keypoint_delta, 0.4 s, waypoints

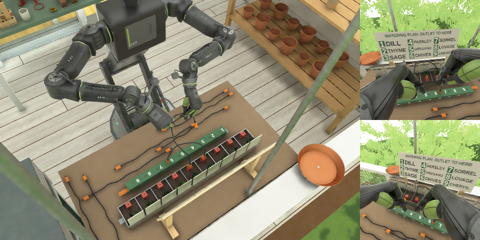R 3 1120 702, 47 82 33, 60 -2 -80, 0, tips 8 47 123, 18 43 123, 7 44 65, -10 41 57, -21 40 52. L 47 1145 729, -41 82 -40, -70 0 72, 0, tips 9 -56 118, 19 -36 119, 6 -45 62, -10 -43 56, -22 -42 51. Base. Camera 2206, 2 85 53, 100 -3 0

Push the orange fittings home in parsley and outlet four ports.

R500500500t512539477i508466475m500501497r500501499l500500500 L500500500t511476485i505522484m500500500r500500500l500500500 B500500500
